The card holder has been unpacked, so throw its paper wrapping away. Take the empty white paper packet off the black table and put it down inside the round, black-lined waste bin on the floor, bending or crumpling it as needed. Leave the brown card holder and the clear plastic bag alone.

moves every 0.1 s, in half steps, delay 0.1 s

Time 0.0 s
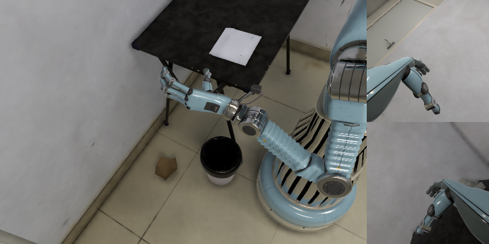C558 R565682528412511453452472583108t516523626i525655627m507655627r489656622l472656603e690684488 L486670401476502597592533522108t516477626i525345627m507345627r489344622l472344603e589718333

hold
R494500503 L497508503
R487500507 L490520510499504501500
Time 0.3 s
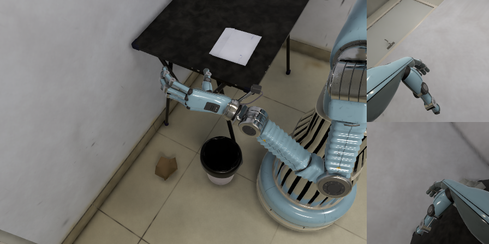C558 R565682528412511453452472583108t516523626i525655627m507655627r489656622l472656603e690684488 L486670401476502597592533522108t516477626i525345627m507345627r489344622l472344603e589718333

R477500514 L481534518496506504500
R467498521 L477548525494508506500
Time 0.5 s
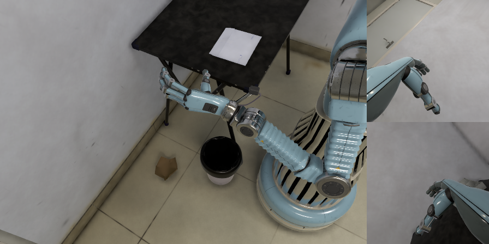C558 R563682529412511453452472583108t516523626i525655627m507655627r489656622l472656603e689685489 L484673403478503597592534520108t516477626i525345627m507345627r489344622l472344603e588718333

R467498521 L472562535493510507500
R474500516 L469576543490512507500
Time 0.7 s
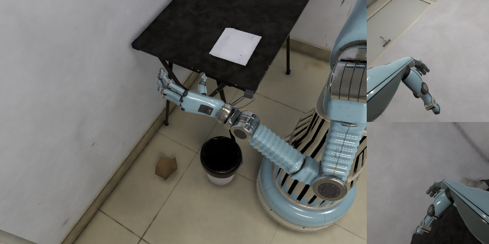C558 R559682531412511453452472583108t516523626i525655627m507655627r489656622l472656603e685686491 L482679406481505598591537516108t516477626i525345627m507345627r489344622l472344603e586717331

R486500508 L479580553484510504500
L494576564479510498500
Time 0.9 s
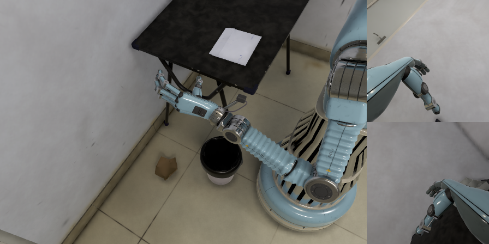C558 R556682533412511453452472583108t516523626i525655627m507655627r489656622l472656603e682687493 L479688411485508598591540511108t516477626i525345627m507345627r489344622l472344603e581716329

R501500501 L515566571473508495500
L532558574470506492500
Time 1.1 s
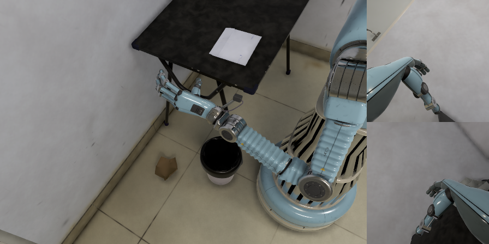C558 R556682533412511453452472583108t516523626i525655627m507655627r489656622l472656603e682687494 L479694417488514598591541506108t516477626i525345627m507345627r489344622l472344603e577716330

L548548576468504489500
L559538576466502488500
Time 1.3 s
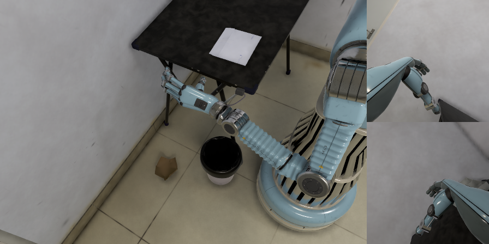C558 R556682533412511453452472583108t516523626i525655627m507655627r489656622l472656603e682687494 L484703427491528596593538498108t516477626i525345627m507345627r489344622l472344603e578718334

L565530574465502487500e533520554
L568526574465502487500e520514550
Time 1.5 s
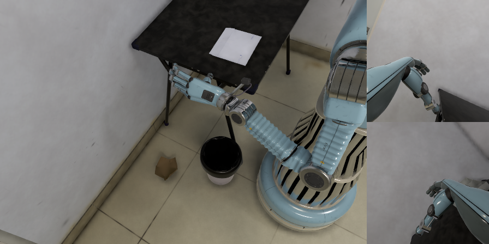C558 R556682533412511453452472583108t516523626i525655627m507655627r489656622l472656603e682687494 L491708435493541591594533493108t516477626i525345627m507345627r489344622l472344603e582720339

L572522572466500485500e503510541
L572516569466500485500e484508538
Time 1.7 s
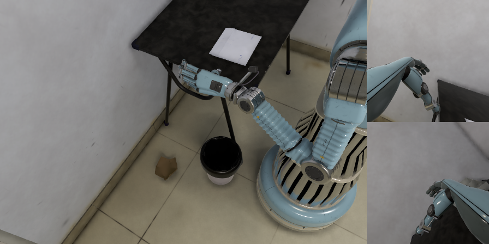C558 R556682533412511453452472583108t516523626i525655627m507655627r489656622l472656603e682687494 L498711443495553585596526489108t516477626i525345627m507345627r489344622l472344603e585722345

L574512565466500485500e465506539
L576512562466500485500e450504546
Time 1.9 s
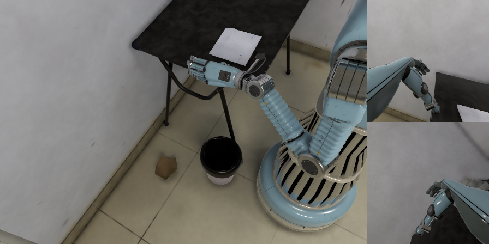C558 R556682533412511453452472583108t516523626i525655627m507655627r489656622l472656603e682687494 L507713450498563578597520487108t516477626i525345627m507345627r489344622l472344603e584723350

L578510561466500485500e435500557
L579508560466500485500e428494572
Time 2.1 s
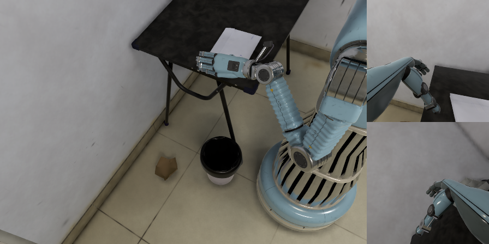C558 R556682533412511453452472583108t516523626i525655627m507655627r489656622l472656603e682687494 L516715456501572569598513486108t516477626i525345627m506345627r489344622l472344603e580724355

L570504550469502485500e435490576
L554504537475502488500e449488565
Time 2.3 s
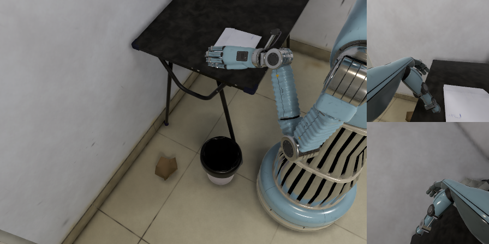C558 R556682533412511453452472583108t516523626i525655627m507655627r489656622l472656603e682687494 L524716462504580560599506486108t516477626i525345627m507345627r489344622l472344603e573723363

L532504522485502493500e467490543
L513500510
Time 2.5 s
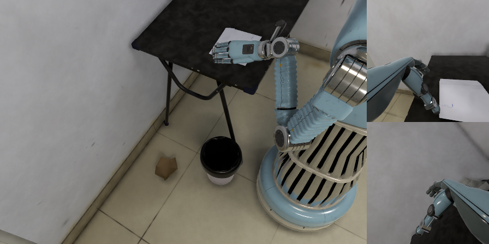C558 R556682533412511453452472583108t516523626i525655627m507655627r489656622l472656603e682687494 L530716465507584554599501486108t516477626i525345627m507345627r489344622l472344603e568722370

hold
hold
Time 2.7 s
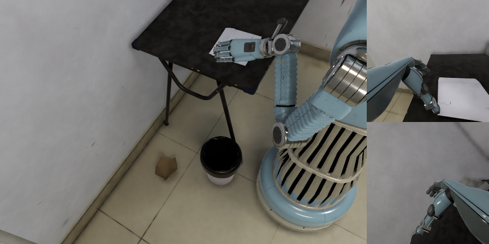C558 R556682533412511453452472583108t516523626i525655627m507655627r489656622l472656603e682687494 L530716466508585553599500485108t516477626i525345627m507345627r489344622l472344603e566722373

L499502501497502500500t500499500i500501500m500501500r500501500l500501501
L498506507493504501500t500498500e480494505
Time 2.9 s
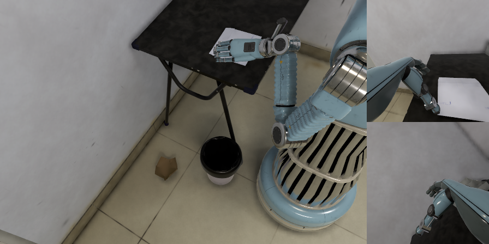C558 R556682533412511453452472583108t516523626i525655627m507655627r489656622l472656603e682687494 L530716466508585552599500485108t516477626i525345627m507345627r489344622l472344603e566721373

L498510516487508504500t500496501i500503501m500502500r500504500l500502502
L498516527481514507500t500498500i500502500m500501500r500503500e464488523
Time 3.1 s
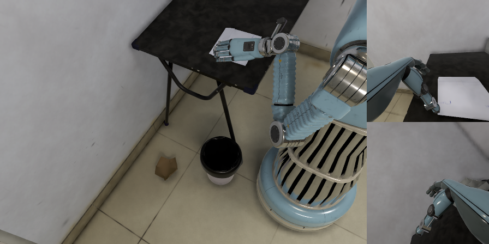C558 R556682533412511453452472583108t516523626i525655627m507655627r489656622l472656603e682687494 L530717467508587549599501483108t516475626i525346627m506346627r489345622l472345604e564721374

L499520537474518508500t500494501i500505501m500503500r500505500l500503502e463484533
L496522540473518509500t500497499i500504499m500505500
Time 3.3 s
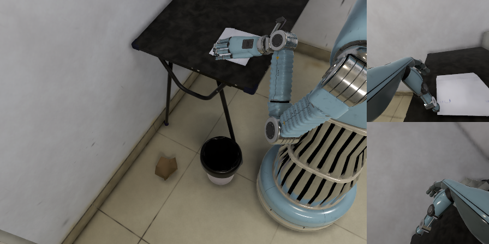C558 R556682533412511453452472583108t516523626i525655627m507655627r489656622l472656603e682687494 L530719469508589544598502479108t516474627i525347628m506346627r489347622l472346605e561720376

L496522540473518509500t500498501i500502501m500502501r500504500l500503501
L498524538473518509500i500503499m500504500r500503500l500502500
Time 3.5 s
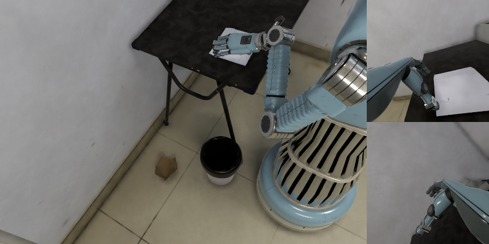C558 R556682533412511453452472583108t516523626i525655627m507655627r489656622l472656603e682687494 L530722473507594534596502472104t516471627i525350628m506349627r489350622l472348606e557718380

L498526538473518509500t500498501i500504500m500505500r500504500l500503500
L499532540473518509500t500496499m500504500
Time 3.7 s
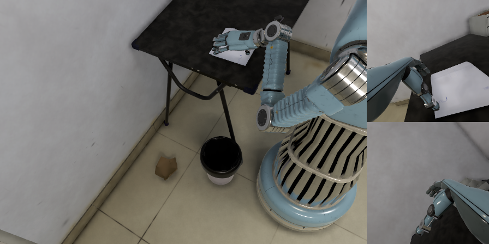C558 R556682533412511453452472583108t516523626i525655627m507655627r489656622l472656603e682687494 L529724477506597523594503465104t516471627i525351628m506350628r489352622l472350607e554716385

L499536537474518508500t500495501i500501500m500499500
L499532528479514507500t500494500i500502501m500500501
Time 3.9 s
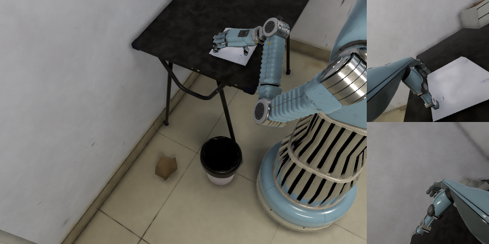C558 R556682533412511453452472583108t516523626i525655627m507655627r489656622l472656603e682687494 L529729481503600509590501457097t516468627i525355628m506354627r489354622l472352607e552713389

L500524520486510505500t500499501i500501500m500501500
L500514508493506501500t500497500i500503500m500503500
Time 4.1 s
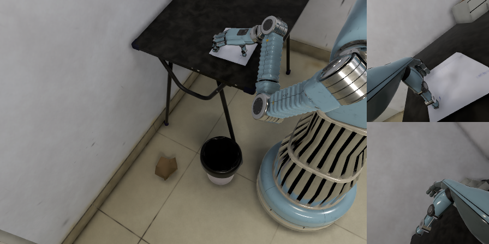C558 R556682533412511453452472583108t516523626i525655627m507655627r489656622l472656603e682687494 L529733484501600502588500453096t516467629i525355628m506353628r489355622l472352607e551712393

Lt500495501i500505501m500504500
L499500499501500501500t500503500i500499500m500501500
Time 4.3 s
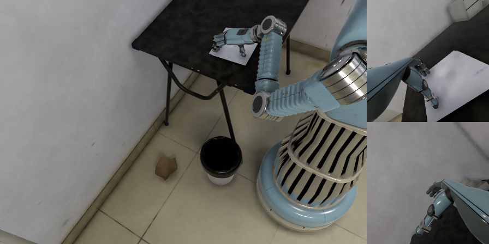C558 R556682533412511453452472583108t516523626i525655627m507655627r489656622l472656603e682687494 L529734485501600499587499451092t516465629i525357628m506355628r489355622l472352607e551711394

Lt500502498
L501500499500500500500
